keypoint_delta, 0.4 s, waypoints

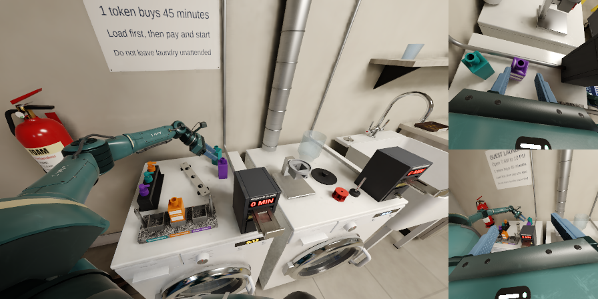R 312 56 10, -48 7 87, 87 -6 48, 110. L -52 431 587, 69 71 13, 20 -1 -98, 50. Base. Head 25 34. Camera 592, 0 56 83, 100 0 0

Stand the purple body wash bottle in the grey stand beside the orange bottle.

R500500500 L525503515498502501497501501 E499500
